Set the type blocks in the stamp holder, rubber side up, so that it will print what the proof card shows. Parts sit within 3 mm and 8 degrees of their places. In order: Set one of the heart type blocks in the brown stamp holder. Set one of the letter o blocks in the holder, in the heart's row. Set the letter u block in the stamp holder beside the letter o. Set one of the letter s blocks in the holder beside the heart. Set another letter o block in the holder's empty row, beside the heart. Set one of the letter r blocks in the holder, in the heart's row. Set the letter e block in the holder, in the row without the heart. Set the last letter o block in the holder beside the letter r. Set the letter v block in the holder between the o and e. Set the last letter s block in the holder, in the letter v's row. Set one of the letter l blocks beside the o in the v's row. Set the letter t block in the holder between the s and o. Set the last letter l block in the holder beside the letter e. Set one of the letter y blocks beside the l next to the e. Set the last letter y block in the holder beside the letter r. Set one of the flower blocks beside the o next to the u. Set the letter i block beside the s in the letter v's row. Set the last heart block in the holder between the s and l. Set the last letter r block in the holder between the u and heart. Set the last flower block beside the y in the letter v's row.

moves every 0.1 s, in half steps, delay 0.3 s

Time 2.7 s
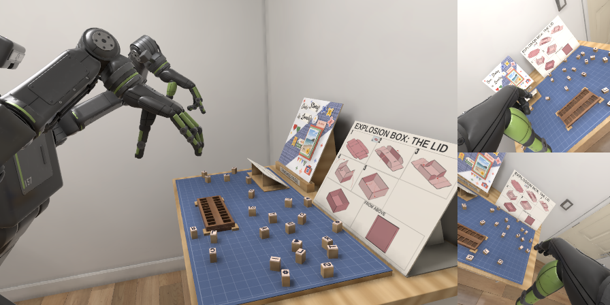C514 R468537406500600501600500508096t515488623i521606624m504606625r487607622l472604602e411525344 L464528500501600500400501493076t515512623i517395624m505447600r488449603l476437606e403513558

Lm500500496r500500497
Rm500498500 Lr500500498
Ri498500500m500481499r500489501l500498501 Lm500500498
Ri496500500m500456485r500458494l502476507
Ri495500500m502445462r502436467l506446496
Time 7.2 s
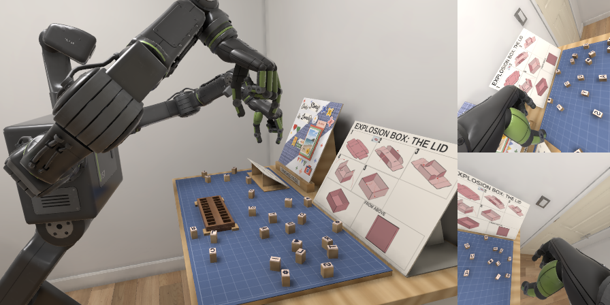C514 R514519407500600501596501473029t515516625i515575625m506544575r490540567l479539559e456509356 L532556496505600508414500551030t515486625i516425626m506456574r490460566l478462560e458529559

Rt501516498i502487497m500500498r500501498l500500499 L548568475503544493500t500490498i500509498m500500499l501500499
Rt499499501i499508501m500500501r500500501l500500501 L548568477503544493500t500498500i500496501m500500501r500500501l500500501
Rr500500501 L547566480503542493500l500501500
L541562481503538495500m500500501l500500501
L533558485503532495500
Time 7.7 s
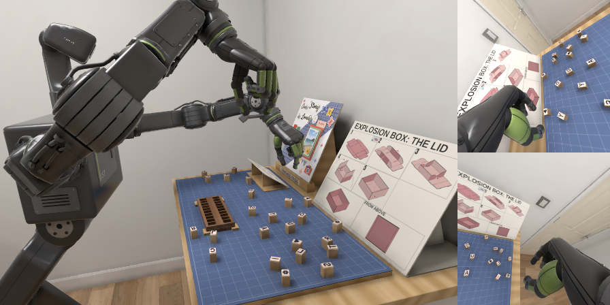C514 R513519407500600500596500473011t516527623i517562624m506544573r490540565l479539559e456509356 L546575490512599508442500582017t515477624i515433624m506457573r490460566l479461559e465540548

L524552489501524494500
L517546494501518496500r500500499l500500499
L508526498
hold
L497498503500500498500
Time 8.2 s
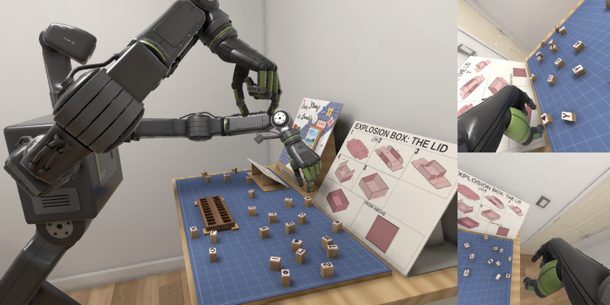C514 R514519407500600500596500473021t515522624i516572625m506544574r490540566l478539560e456509356 L556592485518598505469500595021t515478624i515428626m506457574r490460567l479461560e471548529

hold
hold
hold
L494494501
R497496503 L493492504
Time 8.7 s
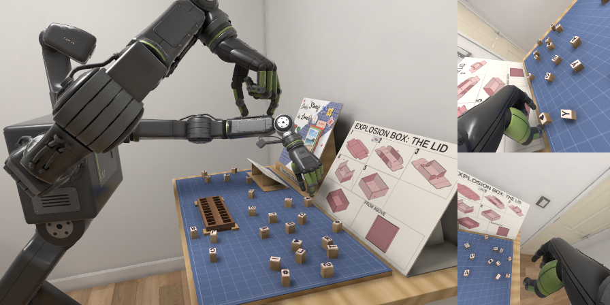C514 R513519407500600500596500473021t515522624i516572625m506544574r490540566l478539560e456509356 L557594485519598505471500596021t515478624i515428626m506457574r490460566l479461559e472548524

hold
hold
L496498501
hold
L496504501
L498520500500496500500
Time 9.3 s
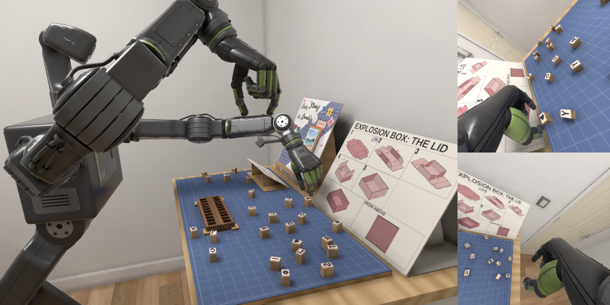C514 R513519407500600501596500473021t515522624i516572625m506544574r490540566l478539560e456509356 L557594485519598505471500596021t515478624i515428626m506457574r490460566l479461559e472549526

L498532500500494500500
L498532500
L496522501
L496508501
hold
hold
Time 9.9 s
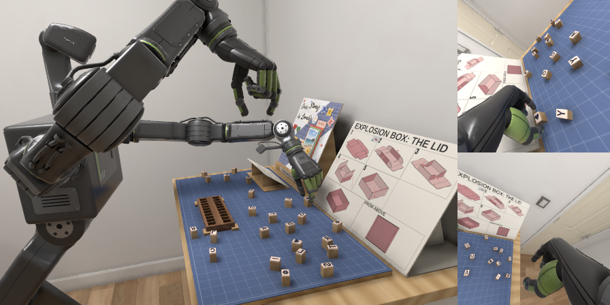C514 R513519407500600501596500473021t515522624i516572625m506544574r490540566l478539560e456509356 L557600485518598506469500595021t515478624i515428626m506457574r490460566l479461559e471552525

Lt500497500i500504500
Lt500495500i500506500
hold
Lt500496500i500506500
Lt500497500
Lt500497500
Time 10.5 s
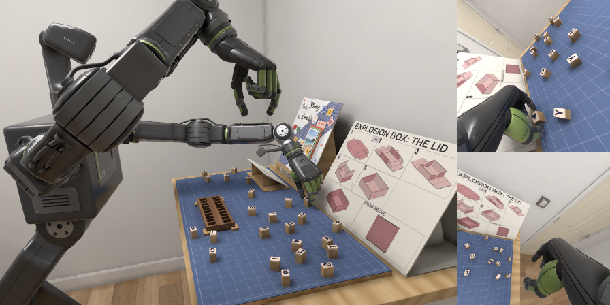C514 R513519407500600501596500473021t515522624i516572625m506544574r490540566l478539560e456509356 L557601485519598506469500595017t515476624i516431626m506457574r490460566l479461559e471552525

Li500505499
Lt500492498i501510497m500500497r500499498l500499498
L496496501t501490497i502512496r500500497l501500497
L494482501500498500500t500491498i501508498m500500497r500500497l501499497
L488462501500494500500t501492498m500500497r500500497l501499498
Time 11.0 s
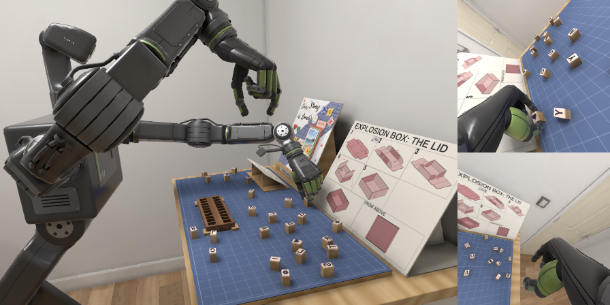C514 R513519407500600501596500473021t515522624i516572625m506544574r490540566l478539560e456509356 L557601485519598506469500595010t515472624i516437626m506457574r490460566l479461559e471552525

L475456499500486498500m500500497r500500497l501499498e490484559
L459460499500476498500t501494499i501506498m500500497r500500497l500500498e483486580
L448466497500472500500t500496499i500505499m500500497r500500497l500500498
L443470494500468502500t500498499i500503499r500499499
L430482489500458502500t500498500i500502500l500500501
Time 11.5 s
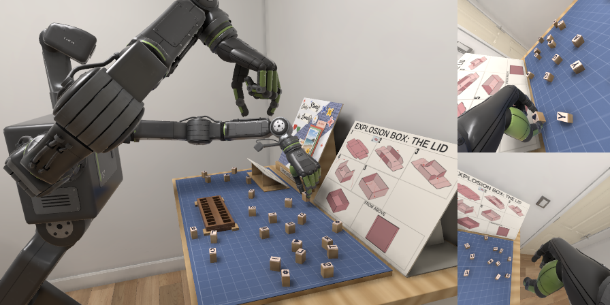C514 R514519407500600501596501473021t515522624i516572625m506544574r490540566l478539560e456509356 L555595484519598507464500593009t515471624i516438625m506456570r490460561l479460555e470550532

L417494487498450500500t500498500m500500502r500499502e478496550
L407496488498446500500m500500503r500500502l500500502
L399496485498440502500i500502499r500500502l500501502
L392498485498434502500t500498499m500500502r500500502
L386498484500428500500i500501499m500500502l501501502
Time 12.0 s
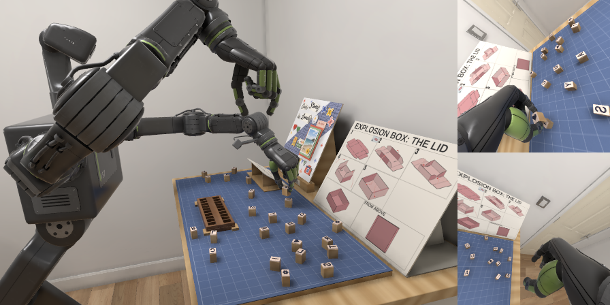C514 R513519407500600501596501473021t515522624i516572625m506544574r490540566l478539560e456509356 L538590483516598514434500575010t515472624i515438626m507456567r490459560l479460555e464547550

L382498483500426500500t500499500r500500502
L380498483500426500500t500496499i500503499e527504445
L386502484500428502500t500492498i501508498m500500499r499500499l500499499e533480434
L413512488500446502500t501490498i502510498m500500497r499500497l500500497e526474443
L443520494502466502500e517484457
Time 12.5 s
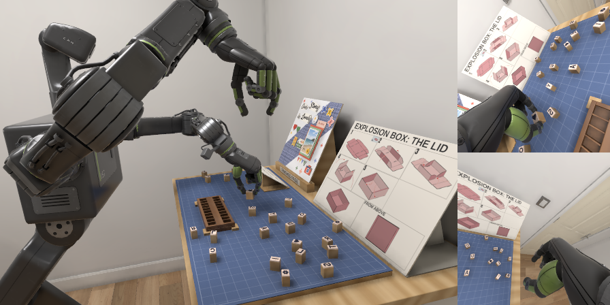C514 R513519407500600500596500473021t515522624i516572625m506544574r490540566l478539560e456509356 L509590479506598518403502523010t515472624i515437625m507456571r491459563l479461557e463547551

L471514498503482503500m500500497r500500497l501499498e509494477
Lt500494499i500507498m500500497r500499497l501499498e504496491
L497500503500500502500t500495499i500505499m500500497
Lt500497499i500503499m500500499r500499499l500499499
L498498500t500498499i500502499m500500501r500500501l500500501
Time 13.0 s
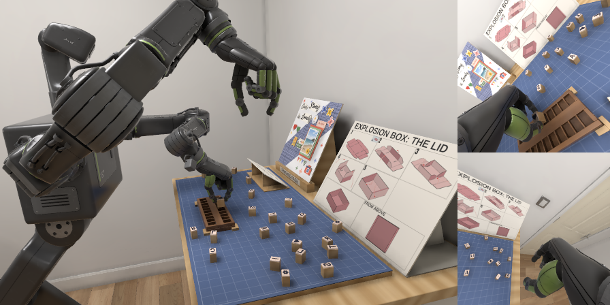C514 R513519407500600501596500473021t515522624i516572625m506544574r490540566l478539560e457509356 L489593476499598518402502480008t515471624i516439626m507456568r490459560l479461555e469544539

L500504500i500502499m500500503r500500502l500500502e500496500
L503512503500498500500t500498500i500501500m500500503r500501503l500501503e500492500
L503516503t500497500i500502500m499500503r500501503e501490496
L498518502t501495499i501504499r500500501e501496496
L496512501t501497499e501494496
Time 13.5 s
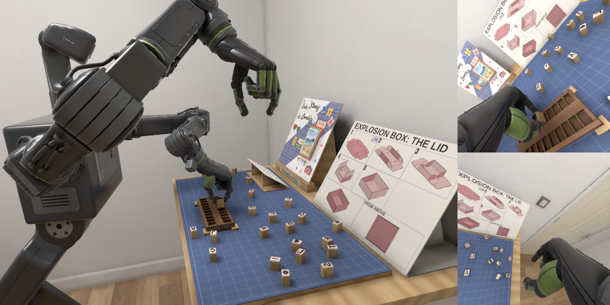C514 R513519407500600500596501473021t515522624i516572625m506544574r490540566l478539560e457508356 L489594476498598519402501480010t515472624i515438625m507456567r490459560l479460554e469543539

L496510501500500500500t500497499e502488498
L498506502r500500501
L498502502
Lt500496499
Lt500495499i500505499
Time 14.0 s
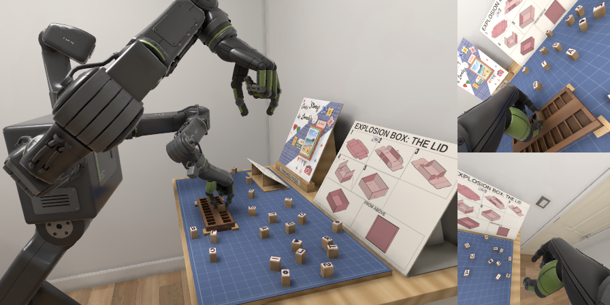C514 R513519407500600501596500473021t515522624i516572625m506544574r490540566l478539560e456509356 L489598476497598519402502479009t515471624i516438626m506456570r490459562l478460556e469541538

Lr500500499
Lm500500499l501500499
L498500502t500496500
Lt500497500i500504499
L498500502m500500501l500500501
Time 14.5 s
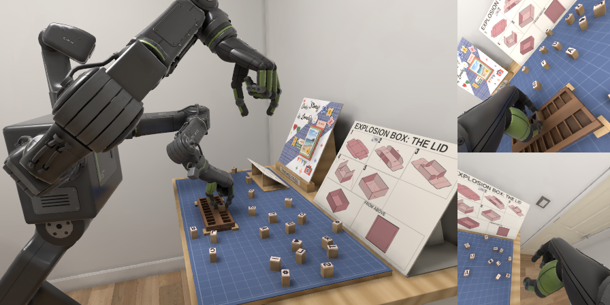C514 R513519407500600501596500473021t515522624i516572625m506544574r490540566l478539560e456509356 L489599476497598519402501479009t515471624i515438626m506456570r490459563l478460556e469541538

Lt500497499i500503499r500500501
Lt500498499m500500502
Li500502500r500500502l500500501
Lt500499500i500501500r500500501
L498498502t500500501i500501500m500500499r500500499l500500499e502490498
L498492502t500502500i500498499l500500499e500480500
L498484502t500504500i500496500
L502474500t500509500i500489500m500500501r500500501l500500501
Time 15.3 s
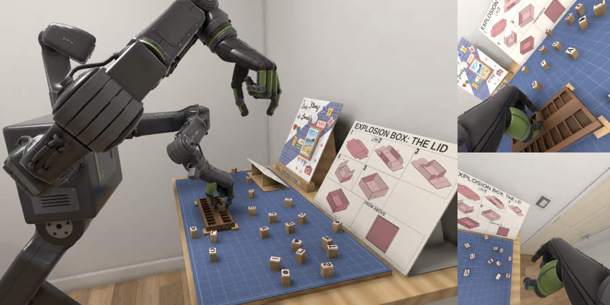C514 R513519407500600501596501473021t515522624i516572625m506544574r490540566l478539560e457509356 L489599476497598519402501479010t515472624i515438626m506456571r490459563l478460557e469541538

L512464497498496498500t500506500m500500502r500500502l500500502
L537470490493486497500t500502500i499494500
L573482478487474495500m500500502r500500502
L600492470480464494500m500500502r500500502l501500501
L613496465478460493500m500500502e512514452
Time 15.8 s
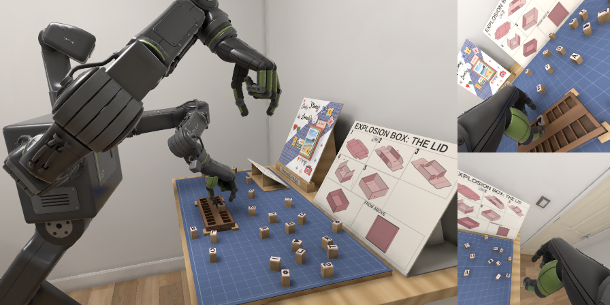C514 R513519407500600501596500473021t515522624i516572625m506544574r490540566l478539560e456509356 L492593476497598518403502477023t515480625i515428626m506456572r490459564l478460558e469536538

L617498464479460488500i500501500e512510442
L617498464480458484500l500500501e513514428
L613498465480458484500e508514416
L609498464482460483500
L594502469484466485500
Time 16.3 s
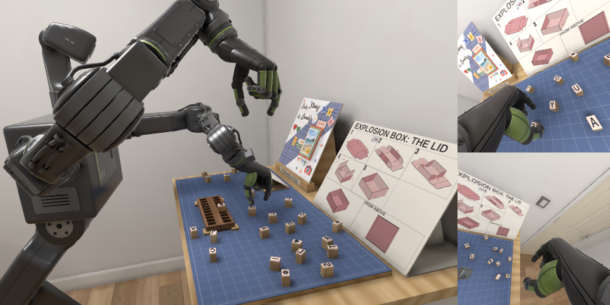C514 R514519407500600500596501473021t515522624i516572625m506544574r490540566l478539560e457509356 L521592466501600500416501445022t515479625i515427626m506457574r490459566l479460559e472539527

L567512479489476488500
L539514490494486491500
L514508497
L500500502499498496500
hold
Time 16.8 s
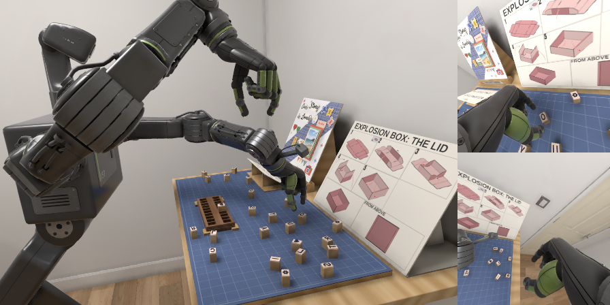C514 R514519407500600501596500473021t515522624i516572625m506544574r490540566l478539560e456509356 L546593458514598489437500423021t515479625i515428626m506457574r490459566l478460560e472543504

hold
L498516500500502500500
L498532500
L498534500500502498500
L498524500
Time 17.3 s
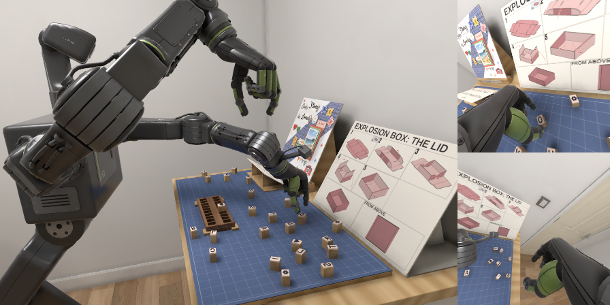C514 R513519407500600500596500473021t515522624i516572625m506544574r490540566l478539560e457509356 L547594458516598488438501422021t515479625i515428626m506457574r490459566l478460560e472544502

L497512503
L497502503
hold
hold
Lt500494500i500507500
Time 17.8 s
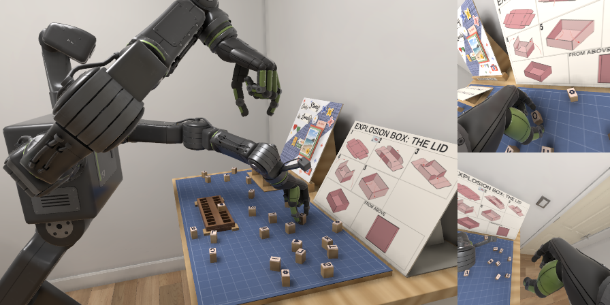C514 R513519407500600501596501473021t515522624i516572625m506544574r490540566l478539560e457509356 L547601458516598488437501422021t515479625i515428626m506457574r490459566l478460560e472548502

hold
Lt500494500i500507500
Li500503500
Lt500493498i501508498l500500499
Lt500497500i500502500l500501500
L494486501i500501500
L490468502500502500500t500498499i500504499
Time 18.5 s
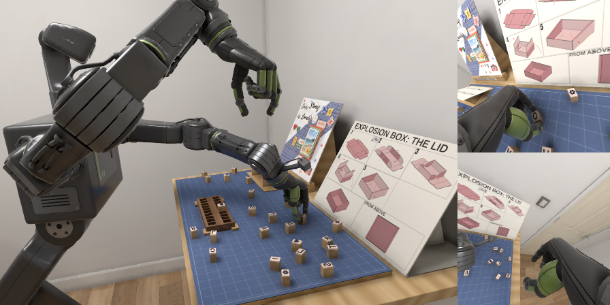C514 R513519407500600501596500473021t515522624i516572625m506544574r490540566l478539560e457509356 L547601458516598488437501422011t515472625i515435626m506457574r490459566l478460560e472548502

L474454504500510500500t500494498i501509497m500500498r500500498l501499498e506470536
L446448508500520500500t500495498i501507498m500500497r500500497
L421454513500528500500m500500497l501500497
L401472514500534500500t501493498i501507498m500500497r500500497l500500498
L388490514500538502500t501491498i501508498m500500497r500500497l500500498e493492588
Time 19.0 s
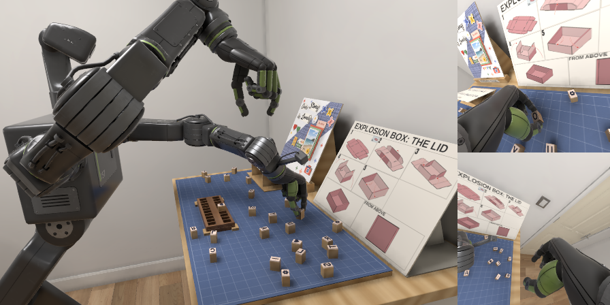C514 R513519407500600501596501473021t515522624i516572625m506544574r490540566l478539560e457509356 L544596458516598488434501424009t515471624i515437625m506457574r490459565l478461559e473545506

L380498514500542502500m500500497l500500498e487494583
L376500513500544502500m500500497r500500497l501499498e484498575
L378502512500542502500m500500497l501499498e482500569
L388504512498540502500t501493499i501507498m500500497r500499497l500499498e482502557
L416516508498530502500t501495499i501506498
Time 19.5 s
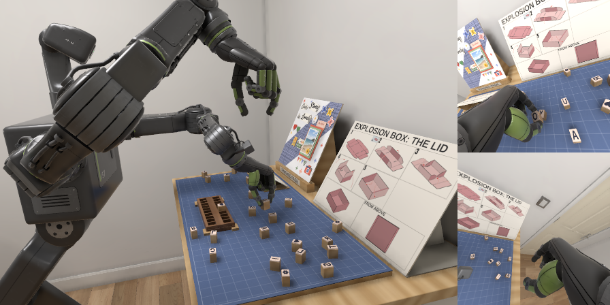C514 R513519407500600501596501473021t515522624i516572625m506544574r490540566l478539560e456509356 L518590460512598484414502449008t515470624i515438625m506456569r490459561l479461555e471540530

L446524506500520502500i501505499r499499499
L474516504t500496499i500504499m500500501r499499501
L492504502m500500502r500500502l500500501
Lt500497499i500504499l500500502
Lm500500502r500501502
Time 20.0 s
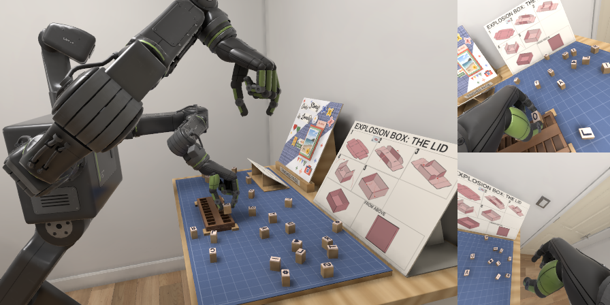C514 R513519407500600501596500473021t515522624i516572625m506544574r490540566l478539560e457509356 L493593462506598481403501478009t515471624i515438625m507456565r490458558l479459553e467542543

L498500500t500498499i500503499m500500502r500501502l501501502
L498508500502500500500t500497499m500500502
L500516500504498501500t501495499i501505499
L500520500t501491498i501508498m500500499r500499499l500499499
L498520500t501489497i502510497m500500497r500499498l500499498
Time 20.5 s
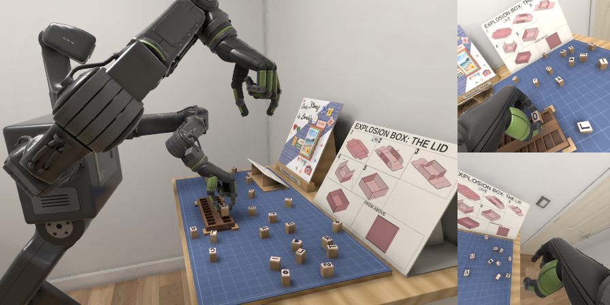C514 R513519407500600501596501473021t515522624i516572625m506544574r490540566l478539560e457509356 L492594462505598481402501479009t515471624i515437625m507456568r490459560l478460555e467543543

L496512501t501490498r500500497
Lt500492498m500500497r500499497l500499498
Li501508498l500499498
Lt501493498m500499498r499499498
Li501507498
